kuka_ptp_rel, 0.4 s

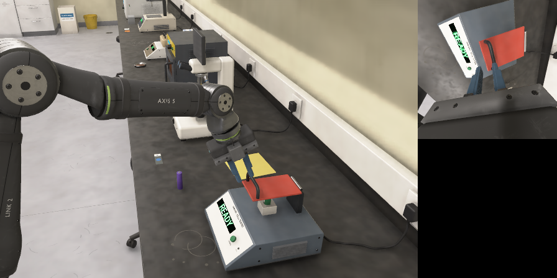R joints 66 28 77 -10 56 -62, 243 -577 214, 0 -35 -94, 0 -94 35, 23. Camera -505 -314 734, 86 -20 -47, -23 -97 -1

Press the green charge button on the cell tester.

PTP_REL {A1 1.09, A2 -3.05, A3 13.80, A4 -0.72, A5 -10.60, A6 0.91}
GRIP(7.2)
